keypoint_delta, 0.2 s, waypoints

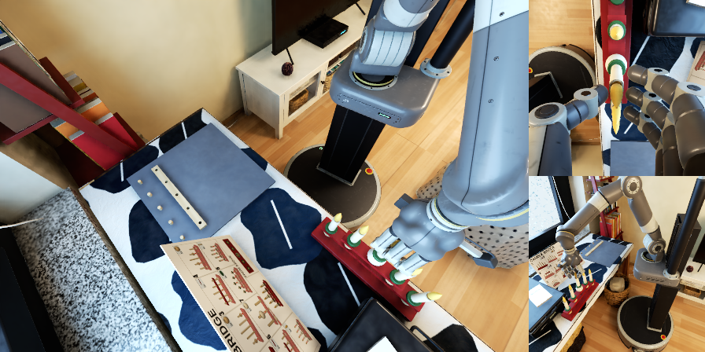R 278 562 140, 0 100 -1, -74 -1 -67, 22, tips 0 -23 176, 30 22 178, 0 22 178, -30 21 178. Base. Camera 831, -4 87 50, 100 4 0

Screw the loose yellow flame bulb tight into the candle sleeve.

R500500500486501515513501485t500500500i500500500m500501500r500499500 B500500500
